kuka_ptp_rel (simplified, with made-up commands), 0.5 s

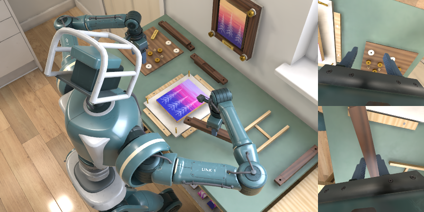R joints 86 49 -85 118 -91 93 -46, 394 -175 100, -1 1 -100, 91 42 0, 29. L joints 84 76 -77 121 93 -97 46, 366 331 128, -1 -1 -100, -3 100 -1, 70. Torso joints 348. Base. Camera -145 -674 1261, 30 51 -81, 81 -58 -7

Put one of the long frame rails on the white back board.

R: PTP_REL {A1 -0.43, A2 -19.31, A3 -0.93, A4 -9.79, A5 -1.94, A6 0.14, A7 -42.03}
R: GRIP(20.2)
L: PTP_REL {A1 -0.87, A2 0.50, A3 -0.49, A4 0.57, A5 -1.00, A6 1.51, A7 -0.06}
SET_torso({t1 7.1})
